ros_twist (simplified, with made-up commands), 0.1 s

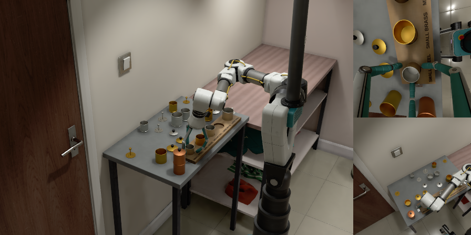R 436 -2 38, 19 0 -98, -75 65 -14, 57, tips 0 -35 198, 29 18 199, -30 18 199. Base. Camera -365 1523 1223, 43 -75 -51, -87 -50 0

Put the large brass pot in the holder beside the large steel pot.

twist: {linear: {x: 0.000, y: 0.000, z: 0.000}, angular: {x: 0.00, y: 0.00, z: 0.00}}
gripper: {position: 0.083}
thumb: {thumb_x: 0.000, thumb_y: -0.009, thumb_z: 0.000}
index: {index_x: 0.018, index_y: 0.015, index_z: 0.000}
middle: {middle_x: -0.014, middle_y: 0.014, middle_z: 0.000}
cmd_vel: {linear: {x: 0.000, y: 0.000}, angular: {z: 0.00}}
